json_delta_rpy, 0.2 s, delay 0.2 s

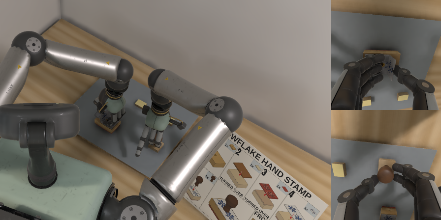R 541 -156 68, -1 0 -100, -100 6 1, 26, tips 0 -22 145, 23 21 147, 0 21 147, -23 103 129. L 564 33 58, 5 16 -98, 26 95 17, 18, tips 0 21 144, 23 -11 145, 0 -14 146, -23 -11 145. Base. Camera -543 -383 1603, 61 12 -78, 32 -94 10

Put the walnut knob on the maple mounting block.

{"right": {"grip": 0.07, "thumb": {"thumb_x": 0.0, "thumb_y": 2.9, "thumb_z": -1.0}, "index": {"index_x": 0.0, "index_y": -1.9, "index_z": -1.0}, "middle": {"middle_x": 0.0, "middle_y": -2.2, "middle_z": -0.8}, "ring": {"ring_x": 0.0, "ring_y": -3.9, "ring_z": 3.8}}, "left": {"position": {"x": 0.6, "y": 0.7, "z": -0.2}, "grip": 0.39, "thumb": {"thumb_x": 0.0, "thumb_y": 8.4, "thumb_z": -1.1}, "index": {"index_x": 0.0, "index_y": -9.7, "index_z": 0.0}, "middle": {"middle_x": 0.0, "middle_y": -10.6, "middle_z": 0.1}, "ring": {"ring_x": 0.0, "ring_y": -8.9, "ring_z": 0.2}}}
